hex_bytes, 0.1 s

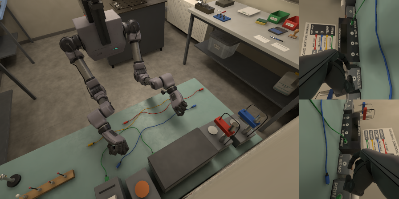R -193 734 225, 0 64 -77, 98 -16 -13, 8, tips 16 31 108, 22 63 109, 5 44 74, -11 40 66, -27 38 60. L 178 733 480, 72 63 -29, 24 17 96, 7, tips 16 -31 108, 22 -62 109, 5 -43 74, -11 -40 66, -27 -37 59. Base. Camera 815, -4 78 62, 100 5 0

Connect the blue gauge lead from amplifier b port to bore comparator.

80D7F08438AA7CA881E748008008008008008008008008008008008008008008007B48C38866F57C4729E92800800800800800800800800800800800800800800800800800800
